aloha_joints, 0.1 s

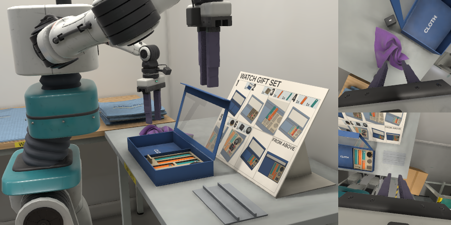R joints 113 69 -86 113 -71 110 43, 369 -330 313, 0 0 -100, 8 -100 0, 26. L joints 97 70 -114 123 82 -73 7, 362 309 72, 0 -1 -100, -72 -70 0, 51. Torso joints 386. Base. Camera 84 -1127 447, 23 95 -23, 97 -24 -4
[1.691, 1.230, -1.991, 2.138, 1.439, -1.282, 0.119, 0.40, 1.973, 1.208, -1.492, 1.974, -1.241, 1.925, 0.749, 0.20, 0.386, 0.000, 0.000, 0.000]

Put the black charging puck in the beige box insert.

[1.678, 1.337, -1.991, 2.047, 1.441, -1.276, -0.101, 0.40, 1.973, 1.208, -1.493, 1.974, -1.243, 1.925, 0.749, 0.20, 0.386, 0.000, 0.000, 0.000]
